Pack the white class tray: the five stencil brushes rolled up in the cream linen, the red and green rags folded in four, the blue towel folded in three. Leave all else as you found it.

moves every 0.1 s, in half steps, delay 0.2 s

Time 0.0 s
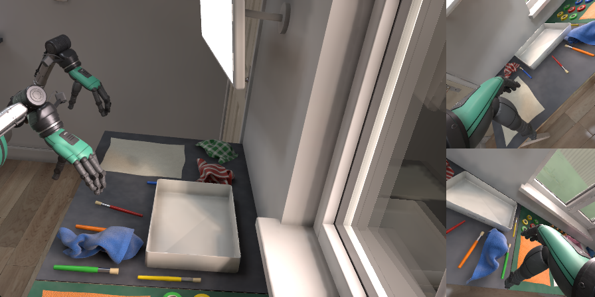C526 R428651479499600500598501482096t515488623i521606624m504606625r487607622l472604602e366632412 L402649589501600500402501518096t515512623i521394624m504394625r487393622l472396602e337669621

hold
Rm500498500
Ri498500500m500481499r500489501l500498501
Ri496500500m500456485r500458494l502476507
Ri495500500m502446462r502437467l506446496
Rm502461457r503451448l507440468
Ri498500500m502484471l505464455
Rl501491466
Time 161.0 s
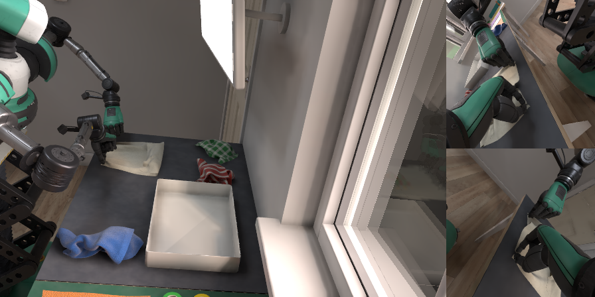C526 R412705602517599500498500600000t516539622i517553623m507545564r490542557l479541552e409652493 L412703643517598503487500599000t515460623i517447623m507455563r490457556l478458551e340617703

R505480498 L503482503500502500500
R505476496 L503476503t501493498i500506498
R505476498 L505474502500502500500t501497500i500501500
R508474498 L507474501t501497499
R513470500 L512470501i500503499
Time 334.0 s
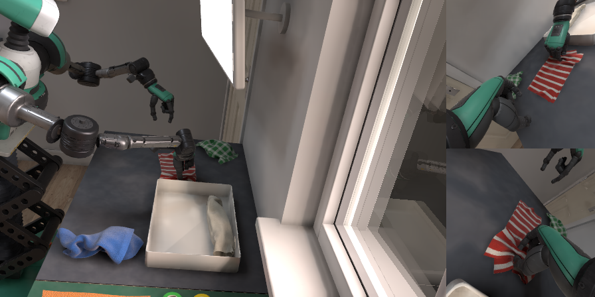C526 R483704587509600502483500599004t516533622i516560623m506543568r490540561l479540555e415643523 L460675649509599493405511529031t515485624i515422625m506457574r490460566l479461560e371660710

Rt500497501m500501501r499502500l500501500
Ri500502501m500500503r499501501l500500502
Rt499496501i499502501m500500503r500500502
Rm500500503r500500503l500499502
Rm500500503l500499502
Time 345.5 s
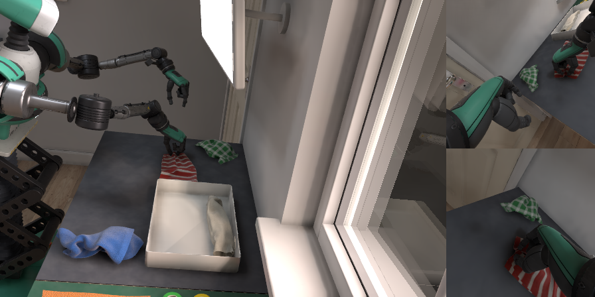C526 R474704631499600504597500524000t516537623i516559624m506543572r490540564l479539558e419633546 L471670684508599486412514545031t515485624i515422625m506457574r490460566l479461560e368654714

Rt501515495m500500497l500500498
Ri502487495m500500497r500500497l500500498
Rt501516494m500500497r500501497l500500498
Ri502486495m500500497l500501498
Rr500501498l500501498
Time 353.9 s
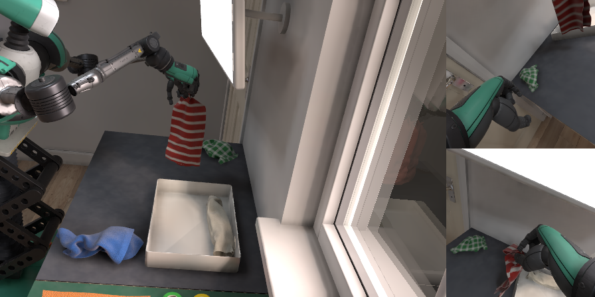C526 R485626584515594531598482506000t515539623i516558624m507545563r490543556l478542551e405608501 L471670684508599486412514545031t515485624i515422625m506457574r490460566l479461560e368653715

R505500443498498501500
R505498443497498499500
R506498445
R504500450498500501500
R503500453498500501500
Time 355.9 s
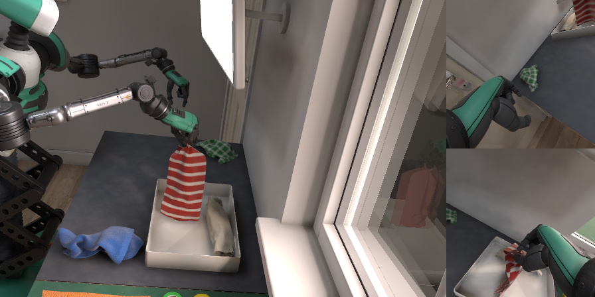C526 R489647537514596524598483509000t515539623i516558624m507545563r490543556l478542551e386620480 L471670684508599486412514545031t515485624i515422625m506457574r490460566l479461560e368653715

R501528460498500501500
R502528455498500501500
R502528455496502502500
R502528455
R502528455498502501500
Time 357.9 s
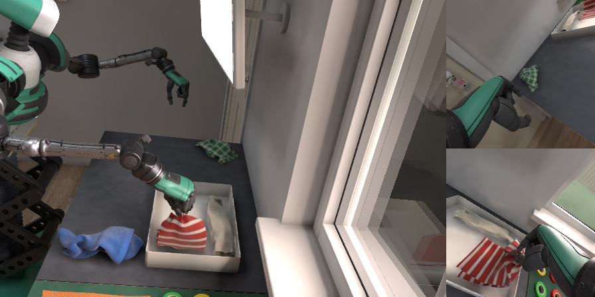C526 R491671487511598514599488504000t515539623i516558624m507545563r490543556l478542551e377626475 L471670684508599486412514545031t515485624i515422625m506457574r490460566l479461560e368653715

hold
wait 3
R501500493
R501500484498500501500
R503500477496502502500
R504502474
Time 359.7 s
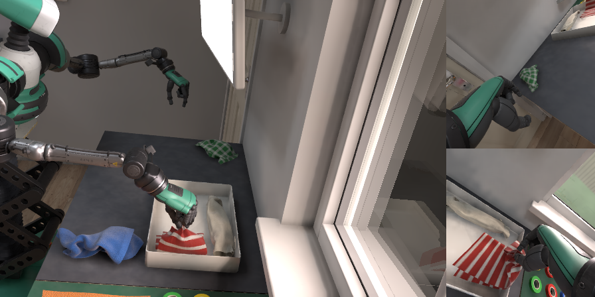C526 R493677481508599508600491502000t515539623i516558624m507545563r490543556l478542551e380627477 L471670684508599486412514545031t515485624i515422625m506457574r490460566l479461560e368653715

R502514514
R502512519498502501500
R501512522499502503500
R502512523497502503500
R501514522
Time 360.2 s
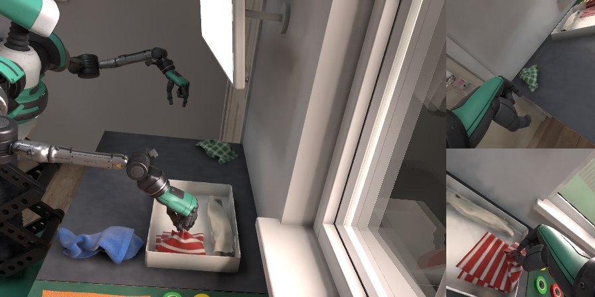C526 R493681485507600505600493500000t515539623i516558624m507545563r490543556l478542551e381628477 L471670684508599486412514545031t515485624i515422625m506457574r490460566l479461560e368653715

R501514522498500501500
R501516522497500503500e507496506
R502516523e514494507
R502516523498502501500
R501522522497502503500
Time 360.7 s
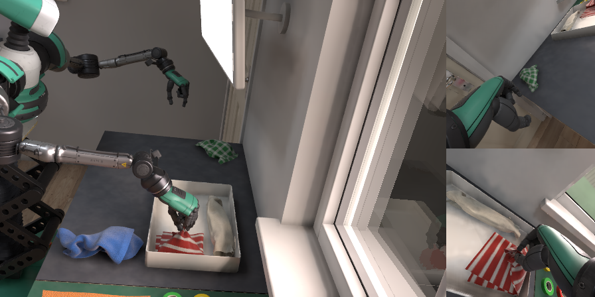C526 R494686491505600503600495500000t515539623i516558624m507545563r490543556l478542551e383628478 L471670684509599486412514545031t515485624i515422625m506457574r490460566l479461560e368653715

R502520523497502503500
R501518522
R500516520498500501500
R500514515
R500508509498500501500
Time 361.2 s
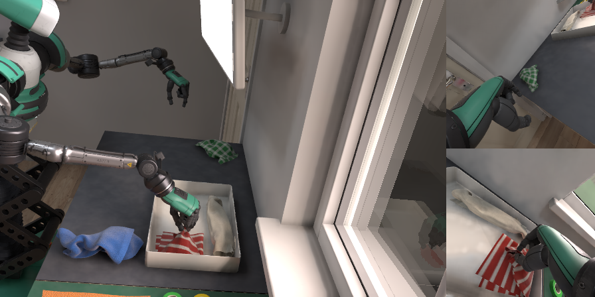C526 R494691497503600501600497498000t515539623i516558624m507545563r490543556l478542551e386629480 L471670684508599486412514545031t515485624i515422625m506457574r490460566l479461560e368653715

hold
hold
hold
R499500503503500503500
R497504508506500504500
R498506510507500501500
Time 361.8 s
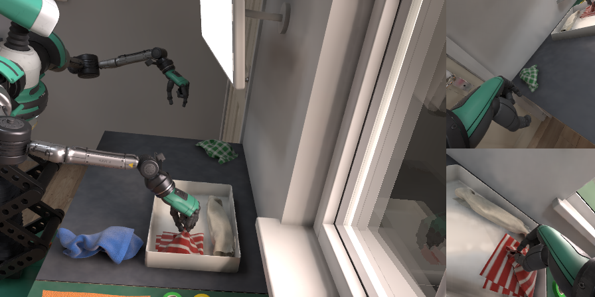C526 R494693498502600500600498498000t515539623i516558624m507545563r490543556l478542551e387629481 L471670684508599486412514545031t515485624i515422625m506457574r490460566l479461560e368653715

R498508510507502501500
R497508508507502501500
R499508507507500501500
R501508506506500499500
R502510508506500499500
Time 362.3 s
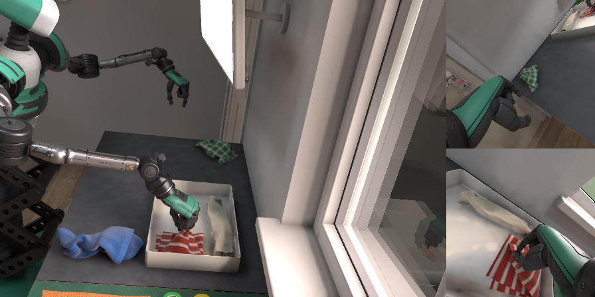C526 R493694501500600506600500498000t515539623i516558624m507545563r490543556l478542551e387630481 L471670684508599486412514545031t515485624i515422625m506457574r490460566l479461560e368653715

R502510508506500499500
R502510508506500499500
R501508506506500499500
R501506506
hold
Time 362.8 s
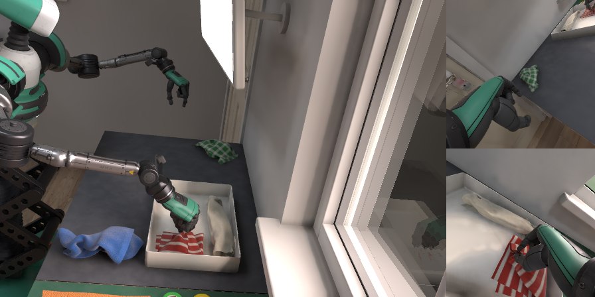C526 R494697503500599512600500498000t515539623i516558624m507545563r490543556l478542551e388631481 L471670684508599486412514545031t515485624i515422625m506457574r490460566l479461560e368653715

hold
hold
hold
hold
R508496498501498506500
R514494498501498513500
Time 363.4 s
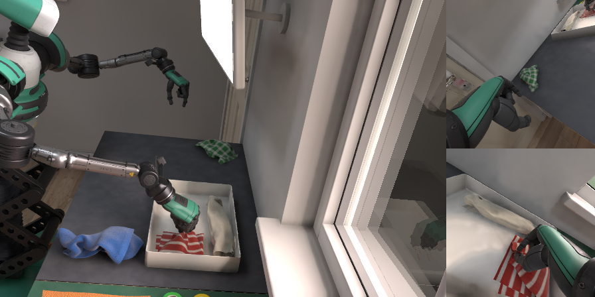C526 R494698504501599514600500498000t515539623i516558624m507545563r490543556l478542551e388632482 L471670684508599486412514545031t515485624i515422625m506457574r490460566l479461560e368653715

R518494501500498515500
R518496501500498513500
R518496501500498509500
R517500499500500504500
R517504499500500504500
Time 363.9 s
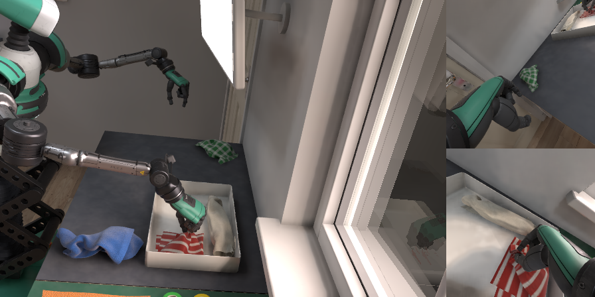C526 R497697504491599514600510499000t515539623i516557624m507545563r490543556l478542551e395632487 L471670684508599486412514545031t515485624i515422625m506457574r490460566l479461560e368653715

R514506498
R513504499499500503500
R511502499
R507500501
R502500499
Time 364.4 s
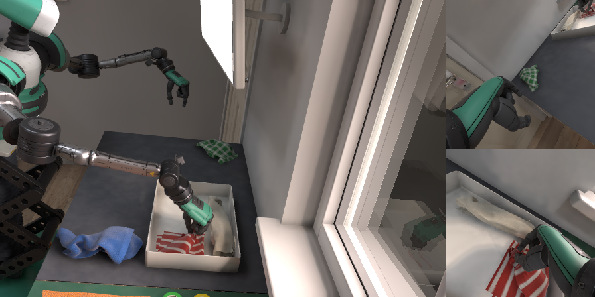C526 R501698504487598514599514500000t515539623i516557624m507545563r490543556l478542551e400633493 L471670684508599486412514545031t515485624i515422625m506457574r490460566l479461560e368653715

hold
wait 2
R503498501
R506498499
R509496500
R509498500
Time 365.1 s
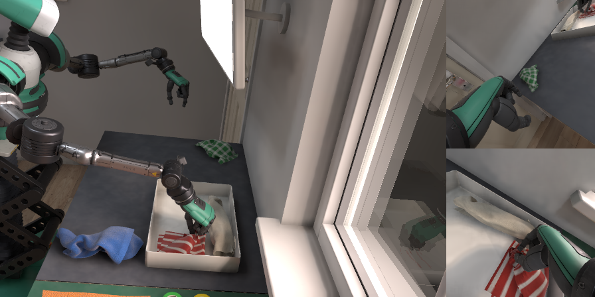C526 R502698504487598514599514500000t515539623i516557624m507545563r490543556l478542551e402634494 L471670684508599486412514545031t515485624i515422625m506457574r490460566l479461560e368653715

R509500500
R509504500
R507506501501500497500
R505508498500500496500
R505508498500500496500
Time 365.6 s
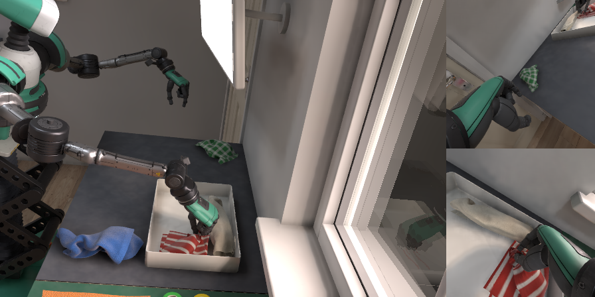C526 R505698504487598514599514500000t515539623i516557624m507545563r490543556l478542551e404634497 L471670684508599486412514545031t515485624i515422625m506457574r490460566l479461560e368653715

R504506500
R503502501499500498500
hold
hold
R494492501496500506500
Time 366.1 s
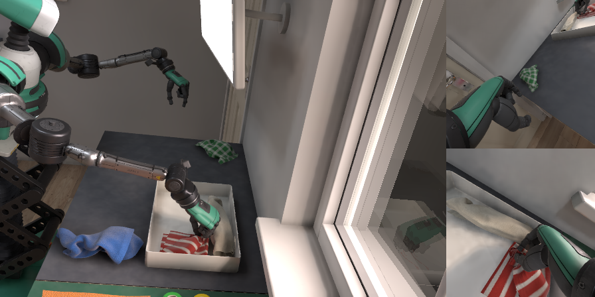C526 R507699504489598514599511500000t515539623i516557624m507545563r490543556l478542551e404636498 L471670684508599486412514545031t515485624i515422625m506457574r490460566l479461560e368653715

R487486501490500511500
R485486505485498516500
R482488504484496518500
R480492505486496517500
R480498505488498517500
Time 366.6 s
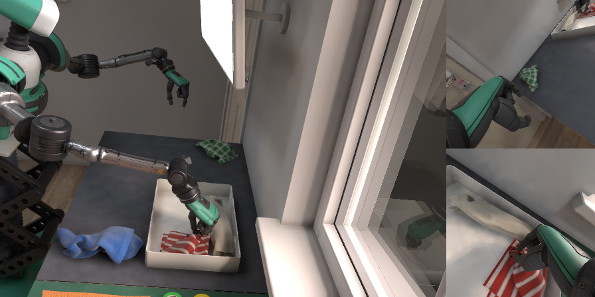C526 R504697504483598507598517499000t515539623i516557624m507545563r490543556l478542551e405633499 L471670684508599486412514545031t515485624i515422625m506457574r490460566l479461560e368653715

R480502505488496517500
R481500502488496517500
R481500502489496514500e509486511
R484500503490496511500
R486504502491496509500
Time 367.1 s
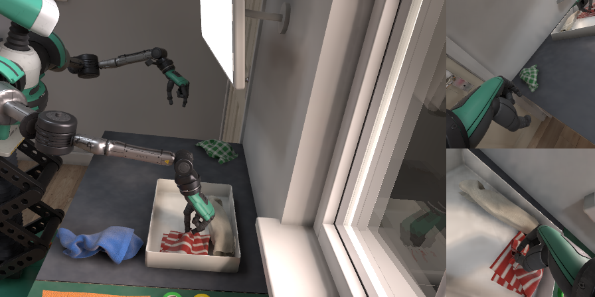C526 R498697504467594495595533500000t515539623i516557624m507545563r490543556l478542551e408631502 L471670684508599486412514545031t515485624i515422625m506457574r490460566l479461560e368653715

R486508504494498507500
R487510501496498506500
R491508500
R496504500499500503500
Rt502516494
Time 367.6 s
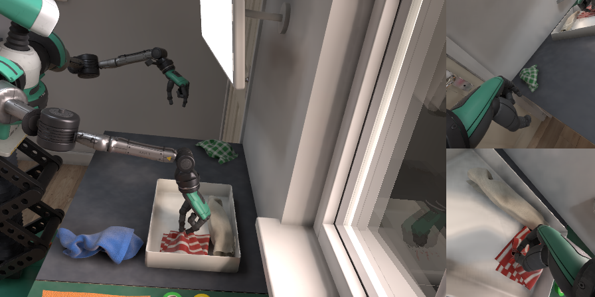C526 R494698505460591487592540500000t515539623i516557624m507545563r490543556l478542551e408629503 L471670684508599486412514545031t515485624i515422625m506457574r490460566l479461560e368653715

hold
R500500500
hold
R501492497501502497500
R502484495502504495500
R503480492502504495500
